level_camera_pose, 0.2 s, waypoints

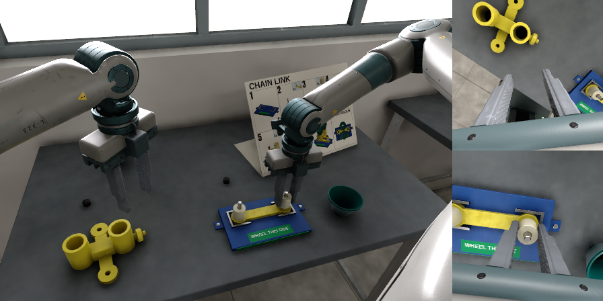R 178 587 549, 1 100 0, 96 -1 29, 31. L -168 431 405, 0 100 0, 47 0 88, 51. Camera 638, 2 61 79, 100 -3 0
R544647387501600500596499529031 L458608351500600500547500588051

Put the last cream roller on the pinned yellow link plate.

R544649387501600500596499529021 L458608351500600500548500588051
